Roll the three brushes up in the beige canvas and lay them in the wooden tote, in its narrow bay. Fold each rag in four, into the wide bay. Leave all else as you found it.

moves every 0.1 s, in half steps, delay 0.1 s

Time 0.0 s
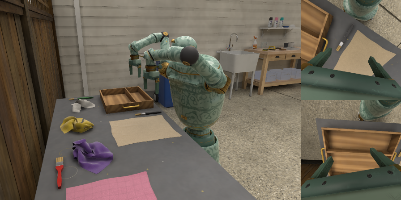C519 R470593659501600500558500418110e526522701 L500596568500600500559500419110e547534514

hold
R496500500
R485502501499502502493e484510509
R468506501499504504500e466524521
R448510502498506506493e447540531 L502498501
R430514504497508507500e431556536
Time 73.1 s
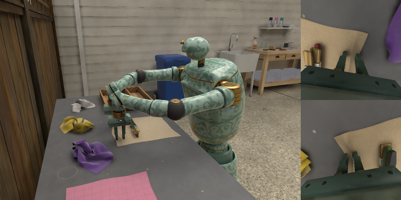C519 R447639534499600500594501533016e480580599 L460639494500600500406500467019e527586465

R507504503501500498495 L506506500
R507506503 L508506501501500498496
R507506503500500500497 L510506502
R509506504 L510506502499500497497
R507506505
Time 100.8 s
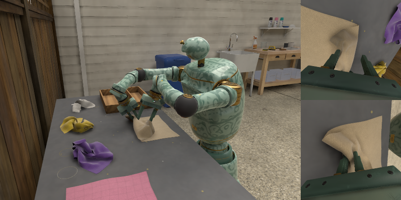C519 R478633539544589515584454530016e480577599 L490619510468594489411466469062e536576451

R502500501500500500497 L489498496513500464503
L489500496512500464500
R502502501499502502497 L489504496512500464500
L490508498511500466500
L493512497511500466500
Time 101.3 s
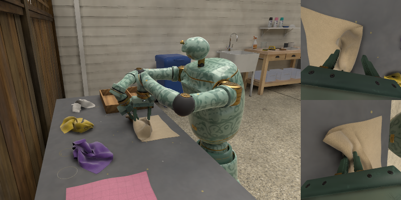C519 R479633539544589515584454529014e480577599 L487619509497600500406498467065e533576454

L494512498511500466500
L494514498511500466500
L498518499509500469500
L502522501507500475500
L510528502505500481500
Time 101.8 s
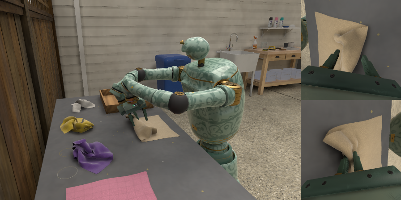C519 R478633539543589514584454529014e480577599 L486623509528595510410530469065e529577461

R502500501 L513532505506500485500
L513532505504500489500
L513530505504498491500
L511520504501500492500
L506512500
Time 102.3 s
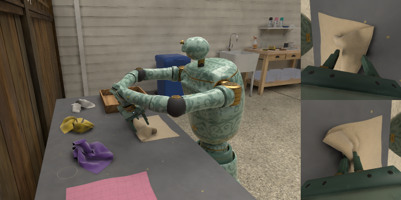C519 R478633539543589514584454529014e480577599 L488632510542590515415544470065e527582464

hold
L503502499
hold
hold
hold
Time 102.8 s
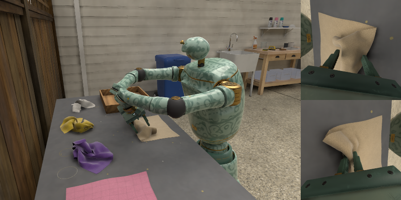C519 R479633539543589514584454529014e480577599 L489633510543589515416545471065e527583464

hold
hold
hold
hold
L502500501500500500497
hold
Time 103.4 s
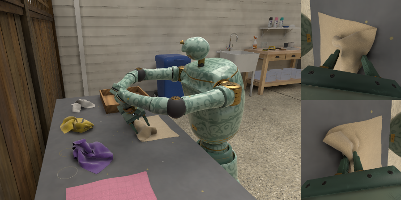C519 R479633539543589514584454529014e480577599 L489633510543589515416545471062e527583464

L500500500500500500497
L500498500
L501498503500500500497
hold
L502498501500500500497
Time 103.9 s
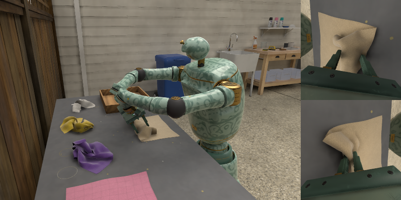C519 R479633539543589514584454529014e480577599 L489633510543589515416545471056e527583464

hold
L500500500500500500497
L500500500
L502498501500500500497
L502498501
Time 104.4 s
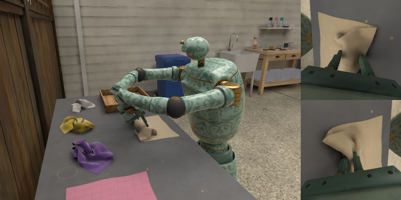C519 R479633539543589514584454529014e480577599 L489633510543589515416545471047e527583465

L502498501500500500497
hold
L500500500500500500497
hold
L502498501500500500497
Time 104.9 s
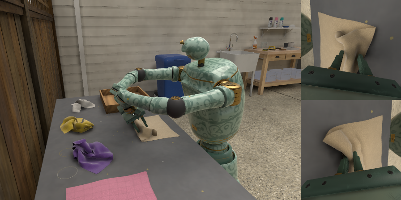C519 R479633539543589514584455529014e480577599 L489633510543589515416545471041e527583465

L502498501
L502498501500500500497
hold
L502500501500500500497
hold
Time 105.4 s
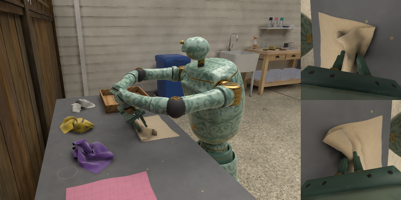C519 R479633539543589514584455529014e480577599 L489633510543589515416546471032e527583465

L500498500502500501497
hold
L503498499500500500497
L502500501
L502500501500500500497
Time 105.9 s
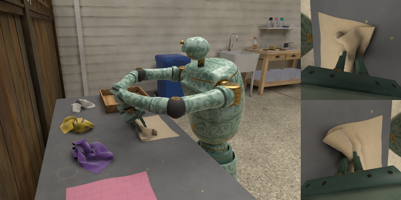C519 R479633539543589514584455529014e480577599 L489633510543589515416546471026e527583464

hold
L500498500500500500497
L500498500
L502498501499500502497
hold
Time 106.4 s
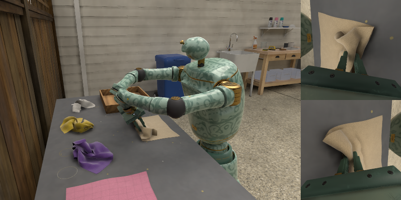C519 R479633539543589514584454529014e480577599 L489633510543589515416546471018e527583465

L502498501500500500497
hold
R500500500 L502498501500500500497
R500500500502500501500
L502498501500500500497
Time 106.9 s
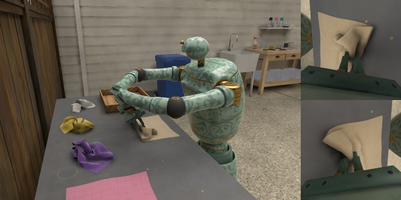C519 R479633539543589514584454530014e480577599 L489633510542589515416545471014e527583464

hold
hold
R500500500499502504500 L502500501499500504500
R500502500496502509500 L502502501497500507500
R500504500496500516500 L502504501497500514500
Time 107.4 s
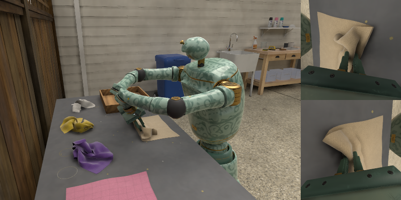C519 R478633539541590514585457530014e480577600 L489634510540590514415543470014e528583463

R500504500496502518500 L499504502496500518500
R501504498495502519500 L500504500495500519500e509514482
R500506500493502519500 L501506503493500519500
R500504500494500517500 L502506501494500515500
R500500500495500513500 L499502502498500512500
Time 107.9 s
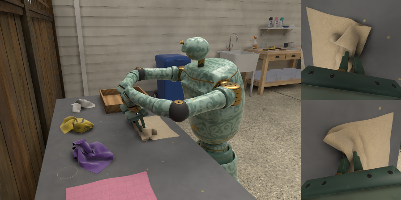C519 R478635539526596509591473532014e479577605 L489635510525596509409527468014e530585459

L502502501
R501500498499502502500 L502502501
hold
hold
hold
R503498499499500502500 L502502501499502502500
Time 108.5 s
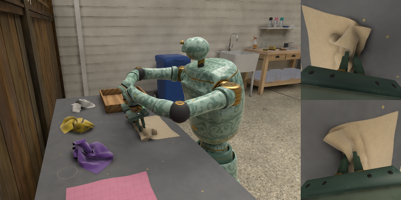C519 R478635539523597508592476532014e479577606 L488635510523597509409524468014e531586458

R503498499499500504521 L502500501497502503522
R503496499497502507500 L504500501495500507500
R504496500496502509538 L504498501496500511540
R506494502497500514500 L506496500497500514528
R507492503496500518527 L508494501496500516531
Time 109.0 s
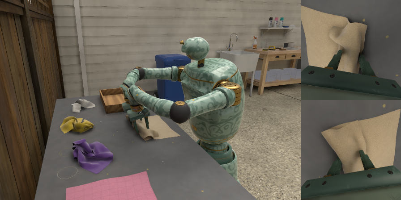C519 R479634539518598506593481532064e479577608 L489635510518598506407519468060e531586457

R507492503496500518500 L507492503494500517500
R507494503494500517509 L507492503494500517509
R506494502495500513500 L506494502495500513500
R506496502497500507500 L504496501497500507500
R504498501499500504500 L504498501499500504500
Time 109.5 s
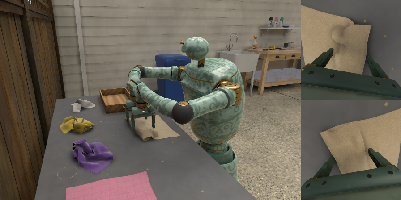C519 R480633540504600501595496532099e479575612 L490634511504600501406504467099e533585454

hold
hold
hold
hold
hold
R504492501500500500497 L504492500500500500497
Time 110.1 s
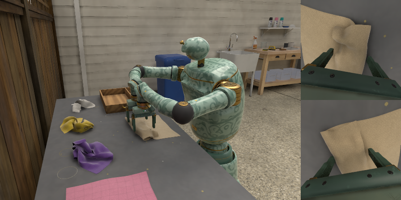C519 R480633540502600500595498532099e479575612 L491634511502600500406502467099e533585454

R509486504 L511484500499500502500
R520476510499498502497 L522476500499500502497
R530472516 L535472503499500502500
R545474523501500503497 L550472504499500502497
R558484526 L564480505
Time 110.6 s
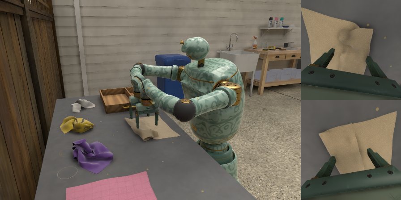C519 R485628542501600500594499533090e479571614 L496629511501600500406500467090e535581452

R570494531500500500497 L578494508500500500497
R575504533 L586506509e519500477
R573508534500500500497 L584510508500500500497e516506480
R570512531 L580512509
R560516527501500498497 L568518507501500498497
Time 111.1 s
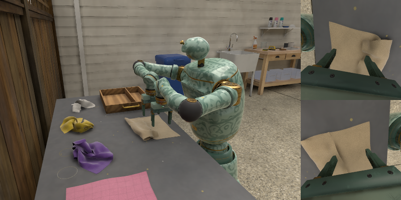C519 R502628551499600500594501533084e480567619 L516629513499600500406499467084e540579446

R548520520 L553522507
R531524514501500498497 L534526506501500498497
R519528507 L519528505
R511528504500498500497 L512526502501500498497
R507524503 L510522502
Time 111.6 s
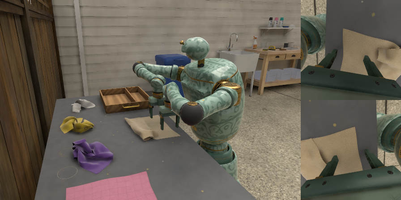C519 R511635555500600500594500533075e479570619 L526635515500600500406500467075e541582445

R508516501500500500497 L507516503500500500497
R504510500 L504510501
R502504501500500500497 L502506501500500500497
hold
R502498501500500500497 L500498500500500500497
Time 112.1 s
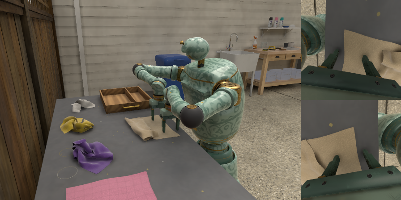C519 R512638555500600500594500533069e479573618 L527639515500600500406500467069e541585445

hold
R502500501500500500497 L502498501500500500497
R500500500500500500493 L502500501500500500493
R500502500500500500493 L502502501500500500493
R500504500500500500493 L500504500500500500493
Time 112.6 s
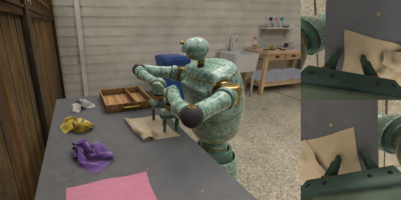C519 R512638555500600500594500533056e479573618 L527639515500600500406500467056e541585445

R502504501500500500493 L500504500500500500493
R502504501500500500493 L500504500500500500493
R502504501500500500493 L502504501499500502493
R500504500500500500493 L502504501500500500493
R502506501500500500493 L502504501500500500493
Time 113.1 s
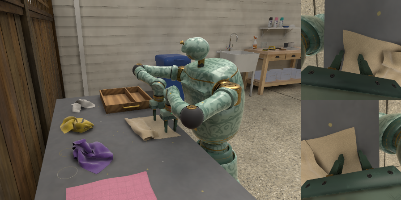C519 R512639555500600500594500533039e479573618 L527639515499600500406499467039e541586445

R502504501501500498493 L502504501501500498493
R500504500 L500504500501500498493
R497504501501500498493 L498504499501500498493
R496504500 L498504499500500500493
R496504499500500500493 L496504499500500500493
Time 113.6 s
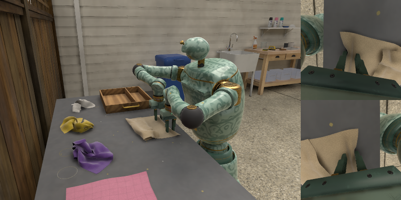C519 R512639555500600500594500533025e479573618 L526639515499600500406499467022e541586445

R494504498 L496504499501500498493
R494504498501500498493 L494504498501500498493
R492502499 L494504498501500498494
R494504500500500500497 L494504498500500500496
hold
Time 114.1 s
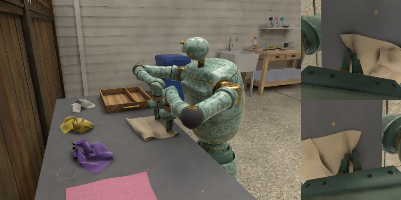C519 R510639555500600500594500533005e479574619 L525639515500600500406500467004e541586444

R500504500500500500497 L498504499500500500497
hold
hold
R498498499 L498498499
R496492499501500498500 L494492498
R493482497501500496504 L490482498501502498504
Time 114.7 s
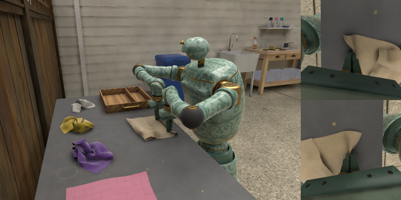C519 R510639554500600500594500533002e479573619 L525639514500600500406500467002e541585444

R488472498501502496500 L487470499500502496500
R486464497502502494500 L485462499500500494500
R482460496502500494500 L480460497503500493500
R479460494503500493500 L477460493503500493500
R475462493503500493500 L475462493503500493500
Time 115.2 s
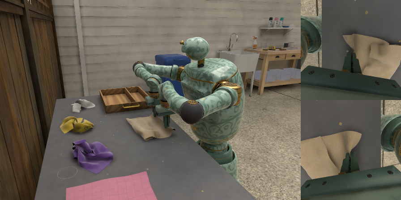C519 R507632554504600502594495533002e479569620 L521632514504600501406504468002e541580445

R473464492504500491500 L473464492502500490500
R471466491504500491500 L471468491502500488500
R467470490504500491500 L467470490504500491500
R466472489504500491500 L466470489504500491500
R466474489504500491500 L466474489504500491500
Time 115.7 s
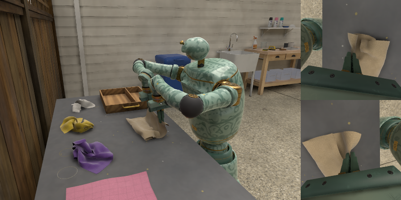C519 R499622551513599505594486533002e480564620 L513623511513599504406514468002e540574446

R464478488504500491500 L464478488502500490500
R462484488504502491500 L462482488502500490500
R458486486502502490500 L460486487504500491500
R458488486502500490500 L460490487504500491500
R460490487504500491500 L458490486504500491500
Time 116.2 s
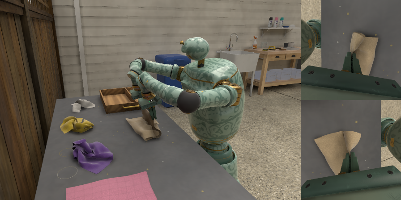C519 R489617548522597508592477531002e480563616 L503617508522597507408523469002e537570449

R460496487503500493500 L458496486503500493500
R460502487502500494500 L460502487502498494500e483510521
R460510487502500494500 L460510487500500496500
R460516487501500496500 L460514487500500496500
R460520487501500498500 L460518487501500496500
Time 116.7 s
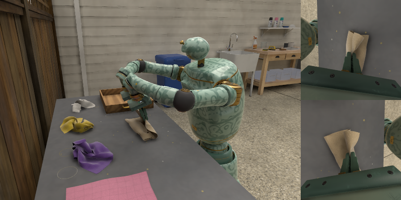C519 R477617543530595510590468531002e480565607 L491617504530595510410531469002e532572456

R462520488501500498500 L462520488
R462522488500500500500 L462524488499500502500
R462526488500500504500 L462526488499500504500
R462528488499500508500 L462528488497500507500
R464528488496500509500 L464528488496500509500
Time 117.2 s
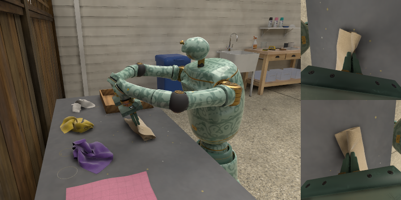C519 R467623540530595511590468531002e480571599 L481624500530595510410532469002e528577462

R467526490496500511500 L467526490496500511500
R471524491496500509500 L471524491496500509500
R481516493497500507500 L479516494497500507500
R489510496 L486512497
R494504498
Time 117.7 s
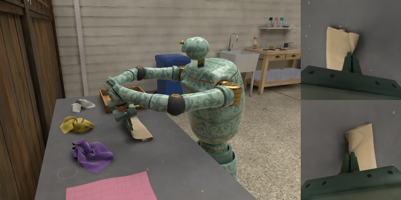C519 R460629537524597508591474532002e480574597 L474629497524597508409526469002e527580465

hold
L502498501501500503500
hold
L502498501500500500500
hold
